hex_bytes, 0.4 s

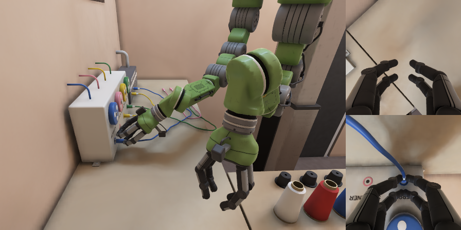R -176 405 593, -81 59 -5, 7 0 -100, 3, tips 19 -7 146, 18 11 146, -18 5 145, -18 -5 145. L 105 337 283, -15 97 -21, -78 1 62, 24, tips 18 20 146, 18 -20 147, -18 -20 147, -18 20 146. Base. Camera 474, 1 47 89, 100 -2 0

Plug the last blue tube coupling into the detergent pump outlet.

7887F2878800800800FFF8008008008008008008008008008008008007F27EE7F2800800800CF2800800800800800800800800800800800800800800803
